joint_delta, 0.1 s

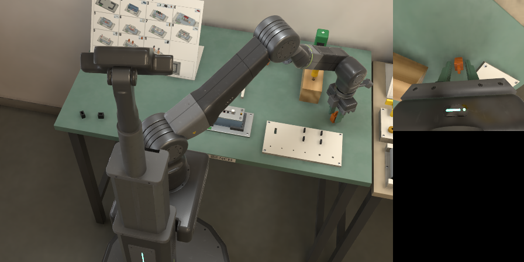R joints 49 64 55 0 61 7, 442 -538 30, 0 0 -100, -83 -56 0, 33. Torso joints 509. Base. Camera -758 -253 1432, 59 11 -80, 20 -98 2

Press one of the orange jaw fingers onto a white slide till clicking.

R500500500500500500467 B500500500
